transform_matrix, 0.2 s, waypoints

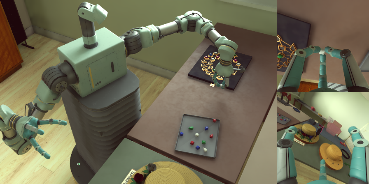R 314 -383 293, 90 43 -7, 43 -90 5, 142, tips 0 -82 147, 71 41 147, -71 41 147. L 400 535 66, 0 -1 -100, 92 -39 0, 14, tips 0 14 146, 13 -8 146, -13 -7 146. Base. Camera 1154 -557 1222, -60 43 -68, 62 78 -6
right matrix: 0.041 0.431 0.901 0.314 0.079 -0.900 0.428 -0.383 0.996 0.054 -0.071 0.293; gripper: 0.142; thumb: 0.000 -0.082 0.147; index: 0.071 0.041 0.147; middle: -0.071 0.041 0.147
left matrix: 0.388 0.922 0.002 0.400 0.922 -0.388 -0.006 0.535 -0.005 0.005 -1.000 0.066; gripper: 0.014; thumb: 0.000 0.014 0.146; index: 0.013 -0.008 0.146; middle: -0.013 -0.007 0.146
base: 0.000 0.000 0.000

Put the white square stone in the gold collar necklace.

right matrix: 0.040 0.431 0.901 0.314 0.079 -0.901 0.427 -0.383 0.996 0.054 -0.070 0.293
left matrix: 0.401 0.916 0.001 0.382 0.916 -0.401 0.007 0.594 0.007 -0.002 -1.000 0.066; gripper: 0.000; thumb: 0.000 0.009 0.143; index: 0.006 -0.004 0.142; middle: -0.006 -0.003 0.142
